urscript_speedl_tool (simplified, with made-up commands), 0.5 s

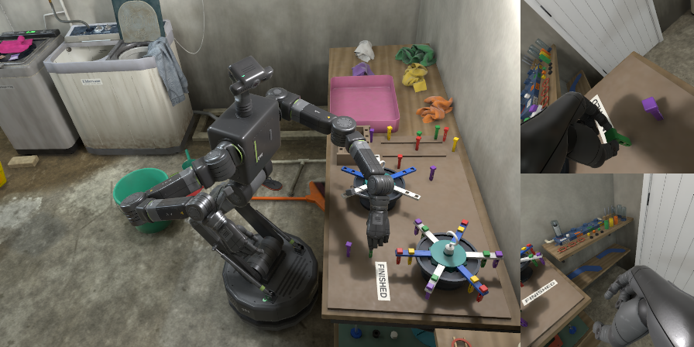R -134 1083 882, 62 76 20, 31 -1 -95, 23, tips 14 20 124, 15 74 125, 7 43 74, -10 41 66, -21 40 60. L 257 1262 995, 0 100 0, 23 0 97, 6, tips 15 -32 124, 15 -63 125, 6 -43 74, -10 -40 66, -22 -39 59. Base. Camera 1352, -8 66 75, 99 12 0

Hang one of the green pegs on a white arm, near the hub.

right: speedl(in_tool([0.000, 0.000, 0.000, 0.00, 0.00, 0.00]), a=5)
right: rq_move(192)
right: set_thumb([0.000, 0.000, 0.000])
right: set_index([0.000, 0.000, 0.000])
right: set_middle([0.000, 0.000, 0.000])
right: set_ring([0.000, 0.000, 0.000])
right: set_little([0.000, 0.000, 0.000])
left: speedl(in_tool([0.030, 0.088, -0.085, 0.00, -0.02, -0.24]), a=5)
left: rq_move(255)
left: set_thumb([0.001, -0.014, -0.004])
left: set_index([0.003, 0.010, -0.003])
left: set_middle([0.000, 0.000, -0.008])
left: set_ring([0.000, 0.000, -0.008])
left: set_little([0.002, -0.002, -0.005])
set_base([0.000, 0.000, 0.000])
